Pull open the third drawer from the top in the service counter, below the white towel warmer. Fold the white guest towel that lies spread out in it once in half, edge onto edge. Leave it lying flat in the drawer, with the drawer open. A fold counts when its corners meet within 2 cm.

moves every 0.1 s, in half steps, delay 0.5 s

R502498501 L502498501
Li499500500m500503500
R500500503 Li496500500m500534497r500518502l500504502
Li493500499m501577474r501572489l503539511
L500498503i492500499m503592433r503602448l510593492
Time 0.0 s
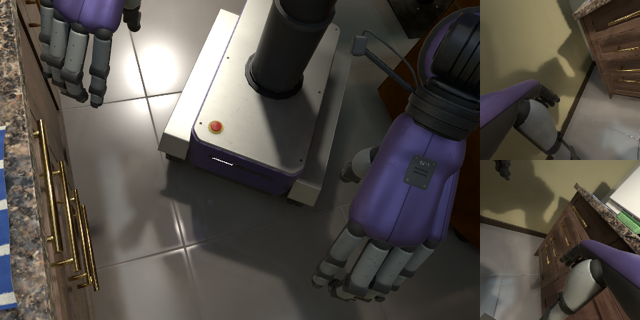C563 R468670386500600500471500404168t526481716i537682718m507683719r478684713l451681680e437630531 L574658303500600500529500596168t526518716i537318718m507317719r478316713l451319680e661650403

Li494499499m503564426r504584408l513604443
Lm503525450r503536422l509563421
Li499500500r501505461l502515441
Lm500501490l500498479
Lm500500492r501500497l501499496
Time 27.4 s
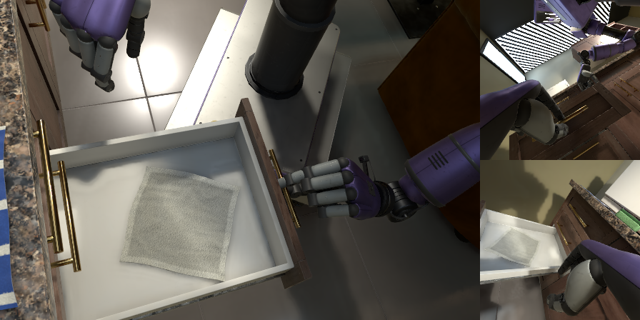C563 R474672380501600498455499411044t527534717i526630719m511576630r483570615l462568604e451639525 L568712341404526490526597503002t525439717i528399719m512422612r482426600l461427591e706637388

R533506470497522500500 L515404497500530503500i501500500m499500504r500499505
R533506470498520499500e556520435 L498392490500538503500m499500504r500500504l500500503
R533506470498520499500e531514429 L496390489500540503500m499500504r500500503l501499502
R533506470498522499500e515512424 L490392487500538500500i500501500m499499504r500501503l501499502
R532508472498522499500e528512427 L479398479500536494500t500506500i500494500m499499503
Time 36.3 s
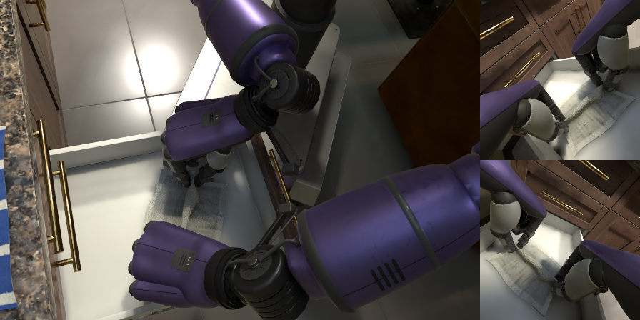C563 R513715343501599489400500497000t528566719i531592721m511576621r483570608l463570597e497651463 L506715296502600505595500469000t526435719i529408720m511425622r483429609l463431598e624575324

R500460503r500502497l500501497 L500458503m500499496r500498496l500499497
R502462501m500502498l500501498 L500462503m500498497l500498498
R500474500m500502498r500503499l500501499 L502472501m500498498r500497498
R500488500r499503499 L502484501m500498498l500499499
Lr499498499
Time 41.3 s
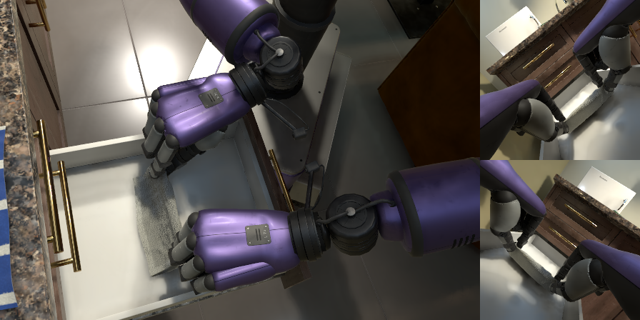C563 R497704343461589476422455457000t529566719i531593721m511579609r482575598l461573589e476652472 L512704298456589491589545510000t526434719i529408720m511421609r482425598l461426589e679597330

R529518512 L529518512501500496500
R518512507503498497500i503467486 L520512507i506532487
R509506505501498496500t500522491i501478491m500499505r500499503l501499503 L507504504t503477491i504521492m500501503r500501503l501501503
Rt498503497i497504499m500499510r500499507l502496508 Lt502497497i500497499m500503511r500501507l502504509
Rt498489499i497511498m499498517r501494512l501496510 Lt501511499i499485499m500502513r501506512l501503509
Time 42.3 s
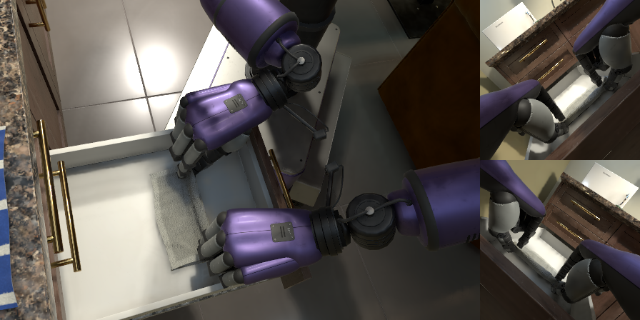C563 R511713347465591477420458456000t527565717i528598720m511577621r483572606l462569596e486653473 L525713302459591492590542511000t527435717i529402720m511424620r483428606l462430597e688600334

Rt500496501l501500503 Li500502500m499500504
Ri500499500 Ll500501502
Lt500502500m500500502
Ll501501501
R502500501 L500498503
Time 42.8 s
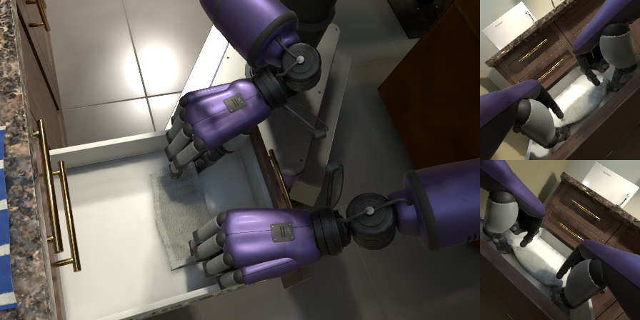C563 R511713347465591477420459456013t526555717i527611719m511577630r483570616l462569603e485653473 L525713302459591492590541511013t526446718i527389719m511424628r483430615l462430602e688600333

R510496503 L509494505
R519490508t500491501i499505500 L519488508t500507500i499496500
R526476512501500498500t500481501i499513500 L528472508501500498500t500516500i499487500
R530462515501500496500t500485500i499514500 L529460506501502496500i499486500
R518454513502500494500t500494499e505498491 L518450500502502494500t500508500
R505452512504500493500e495498490 L510450498505502491500
R498452509504500493500e494500492 L502448491505502488500
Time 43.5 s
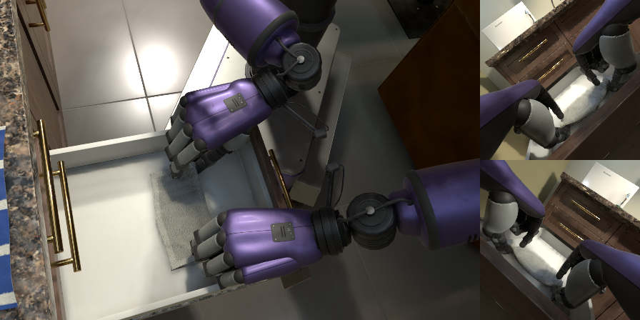C563 R512713348466591477420459456015t526552718i527610720m511576630r483570616l463569604e487653474 L527713303460591492591541511014t526447718i527389720m511424630r483430616l463432604e690599333

R498450511504502493500e497500492 L502446491506502487500
R498444511502502491500 L505442491505502485500t500499500e448394450
R498438511503500490500 L506436490505502485500
R498436511505500491500 L504432493505502485500
R498434511504502493500 L503430490505502485500
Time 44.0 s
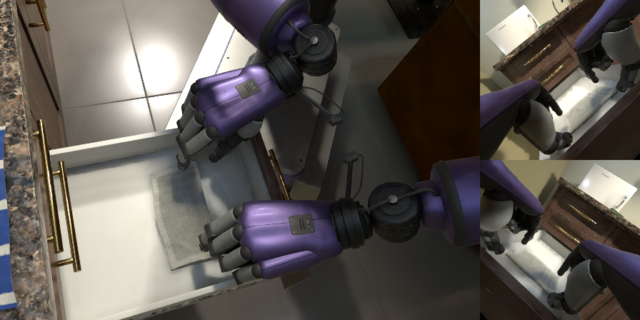C563 R517702351471593479418464455036t526538717i526625720m511577630r483570616l463569604e487653475 L532702303463592493592538512036t526462718i526375720m511424630r483430616l463432604e691578321

R498444511504502493500 L505442491505502485500
R499462507502500494500e515502492 L504458493505502488500
R499480504e516502493 L501478498
L499490502
hold
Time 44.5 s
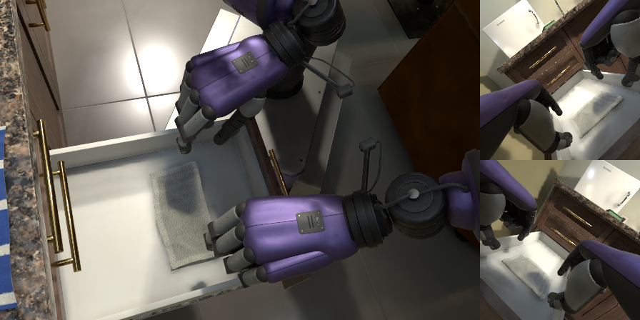C563 R517684355481597483415475454036t526538717i526625720m511577630r483570616l463569604e486653476 L535684300473596496595527513036t526461718i526375720m511424630r483430616l463432604e682548311

hold
hold
L502498501
hold
hold
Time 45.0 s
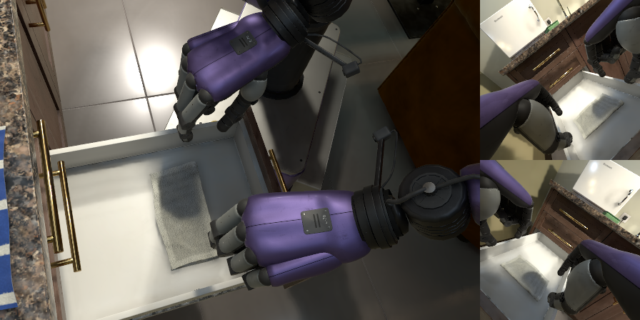C563 R517679356484597484414479454036t526538717i526625720m511577630r483570616l463569604e488653477 L535679299478597498597522513036t526461718i526375720m511424630r483430616l463432604e677536309

hold
hold
hold
hold
hold
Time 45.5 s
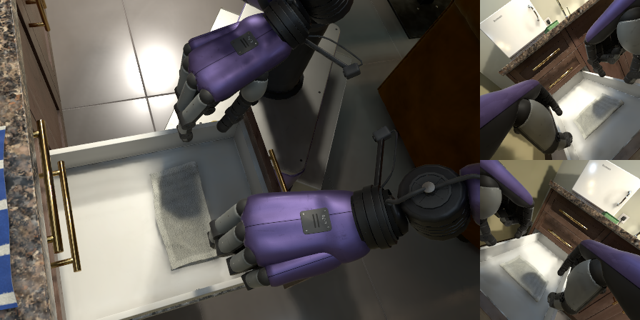C563 R517679356484597484414478454036t526538717i526625720m511577630r483570616l463569604e488653477 L535679299478598498597522513036t526461718i526375720m511424630r483430616l463432604e676536309

hold
hold
hold
hold
hold
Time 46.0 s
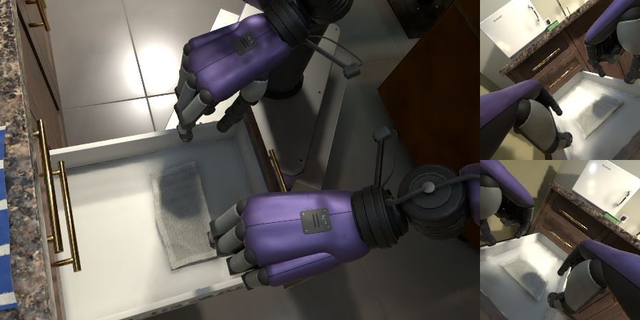C563 R517679356484597484414478454036t526538717i526625720m511577630r483570616l463569604e488653477 L535679299478598498597522513036t526461718i526375720m511424630r483430616l463432604e676536309

done
